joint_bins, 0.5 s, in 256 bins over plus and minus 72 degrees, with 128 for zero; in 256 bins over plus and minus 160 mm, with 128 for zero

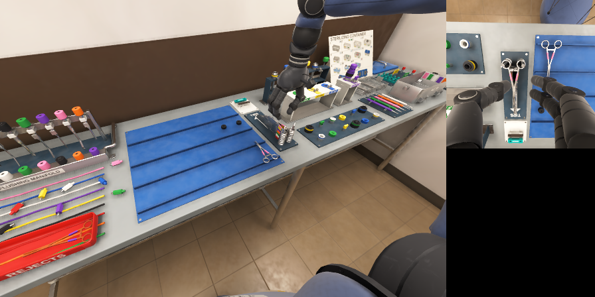R joints 136 55 -129 115 -80 23 44, 663 -404 148, 0 2 -100, -16 99 2, 38, tips 0 -31 177, 15 29 178, -15 29 178. Torso joints 602. Base. Head -14 44. Camera 134 -27 538, 69 -17 -70, -24 -97 0

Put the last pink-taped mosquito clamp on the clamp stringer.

122 125 132 147 136 120 147 64 128 128 128 128 128 128 128 128 128 127 128 128 128 128 128
